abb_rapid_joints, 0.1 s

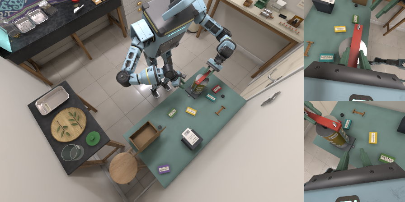R joints 85 58 -65 128 -111 64 23, 468 -162 221, 45 46 -77, 71 -71 -1, 34. L joints 79 32 -53 102 -94 74 -23, 501 37 226, 9 -68 -72, -99 -13 0, 27. Torso joints 471. Base. Camera 760 -631 1168, -32 19 -93, 56 83 -2
T_ROB_R: MoveAbsJ [85.2,58.5,-65.3,127.9,-111.0,64.0,23.5], vmax, fine, tool0;
T_ROB_R: g_MoveTo 33.8;
T_ROB_L: MoveAbsJ [78.9,31.6,-52.8,102.2,-94.2,73.8,-23.4], vmax, fine, tool0;
T_ROB_L: g_MoveTo 27.4;
Set_torso [470.6];
Set_base [0.0,0.0,0.0];

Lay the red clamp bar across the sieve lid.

T_ROB_L: g_MoveTo 50.4;
Set_base [0.0,-0.1,0.0];
